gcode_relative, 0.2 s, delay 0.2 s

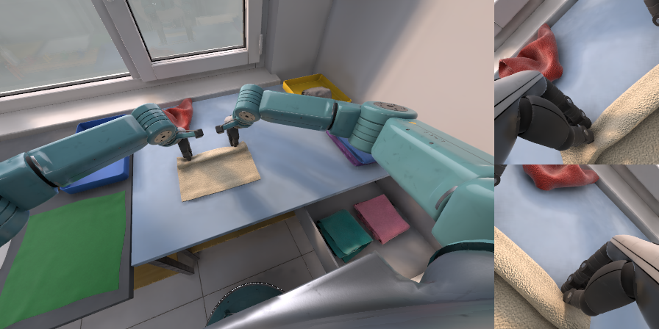R 625 -131 729, -14 4 -99, 99 5 -14, 0, tips 15 42 123, 22 49 125, 5 49 124. L 625 33 732, -14 -5 -99, -99 6 14, 0, tips 16 -36 126, 22 -51 126, 4 -51 125. Base. Head -20 54. Camera 203 -25 1204, 55 -20 -81, -34 -94 0

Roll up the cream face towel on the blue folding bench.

T1 G91 G1 X-1.1 Y-0.8 Z6.6 A0.1 B-0.3 C0.0 S14.7
T1 M100 (thumb) -1.1 -14.8 2.2
T1 M100 (index) 0.0 11.7 0.6
T1 M100 (middle) -0.1 9.4 1.2
